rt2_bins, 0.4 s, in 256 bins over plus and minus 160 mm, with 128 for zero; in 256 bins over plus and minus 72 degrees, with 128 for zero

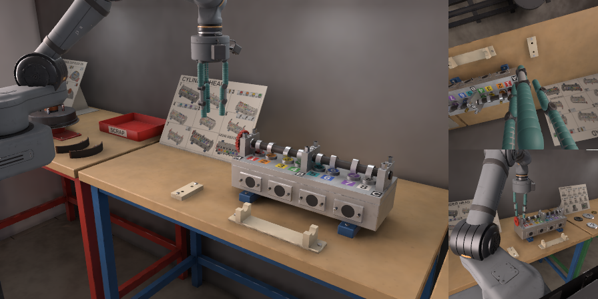R 513 -258 1087, -1 0 -100, -47 88 0, 45. Base. Camera -324 -922 1359, 76 56 -34, 59 -80 0

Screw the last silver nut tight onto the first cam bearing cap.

1 128 128 128 128 128 128 165 128 128 128
